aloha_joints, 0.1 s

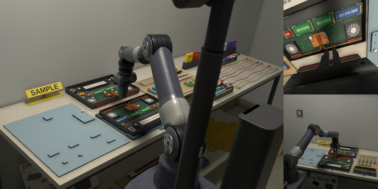R joints 25 58 51 0 70 -25, 614 -254 84, 3 -1 -100, -1 100 -1, 14. Torso joints 492. Base. Camera -409 768 809, 59 -67 -44, -71 -70 10
[0.431, 1.016, 0.882, 0.006, 1.215, -0.442, 0.13, 0.492, 0.000, 0.000, 0.000]

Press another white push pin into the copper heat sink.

[0.365, 1.071, 0.744, 0.011, 1.235, -0.377, 0.22, 0.492, 0.000, 0.000, 0.000]
